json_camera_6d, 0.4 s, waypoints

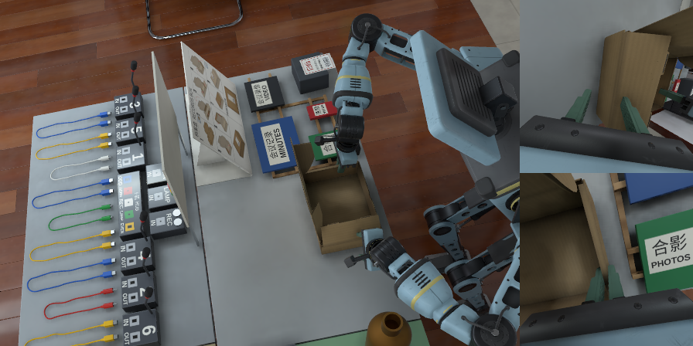R 261 -19 1873, -3 56 83, -17 -82 55, 9. L 299 211 1691, -16 1 99, -11 -99 -1, 53. Base. Camera 2407, -10 -55 -83
{"right": {"position": [0.261, -0.019, 1.873], "rotation": [-0.985, 0.120, -0.121, -0.167, -0.820, 0.547], "gripper": 0.009}, "left": {"position": [0.299, 0.211, 1.691], "rotation": [-0.982, 0.107, -0.156, -0.108, -0.994, -0.005], "gripper": 0.053}, "base": [0.000, 0.000, 0.000]}

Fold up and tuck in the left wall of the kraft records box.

{"right": {"position": [0.262, -0.013, 1.881], "rotation": [-0.985, 0.124, -0.121, -0.170, -0.821, 0.545], "gripper": 0.000}, "left": {"position": [0.294, 0.182, 1.716], "rotation": [-0.983, 0.103, -0.155, -0.123, -0.985, 0.123], "gripper": 0.050}, "base": [0.000, 0.000, 0.000]}
